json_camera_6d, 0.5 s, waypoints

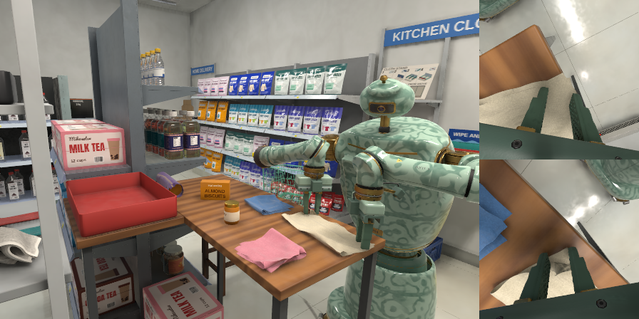R 241 171 971, -2 98 20, 100 1 5, 26. L 327 216 765, -2 98 19, -8 19 -98, 30. Base. Camera 374, 2 -98 -20
{"right": {"position": [0.241, 0.171, 0.971], "rotation": [-0.049, -0.197, 0.979, 0.999, 0.008, 0.052], "gripper": 0.026}, "left": {"position": [0.327, 0.216, 0.765], "rotation": [0.996, 0.040, -0.077, -0.084, 0.189, -0.978], "gripper": 0.030}, "base": [0.000, 0.000, 0.000]}

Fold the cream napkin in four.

{"right": {"position": [0.238, 0.164, 0.973], "rotation": [-0.048, -0.196, 0.979, 0.998, 0.023, 0.053], "gripper": 0.033}, "left": {"position": [0.328, 0.217, 0.763], "rotation": [0.997, 0.036, -0.074, -0.079, 0.186, -0.979], "gripper": 0.033}, "base": [0.000, 0.000, 0.000]}
